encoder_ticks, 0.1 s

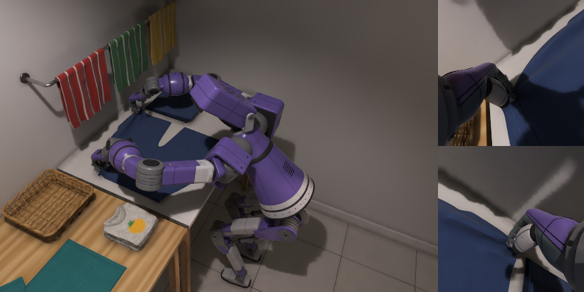R joints 129 22 -91 61 65 -63 46, 745 -111 859, 2 0 -100, 100 -1 2, 0, tips 16 45 121, 18 60 125, 4 56 124, -12 53 122. L joints -25 129 49 92 79 -42 48, 648 280 843, 2 0 -100, -100 1 -2, 0, tips 17 -46 121, 20 -61 125, 5 -60 124, -12 -56 122. Torso joints 264. Base. Camera -218 1071 2032, 27 -67 -69, -91 -42 5
3513,2301,1017,2746,2790,1335,2571,0,16,45,121,18,60,125,4,56,124,-12,53,122,1762,3518,2604,3098,2946,1571,2595,0,17,-46,121,20,-61,125,5,-60,124,-12,-56,122,264,0,0,2048

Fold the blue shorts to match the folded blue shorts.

3531,2324,1024,2797,2784,1309,2592,0,19,72,107,19,38,116,5,48,120,-12,53,122,1776,3512,2603,3113,2935,1564,2612,0,19,-70,108,20,-39,116,4,-52,121,-12,-56,122,264,0,0,2048
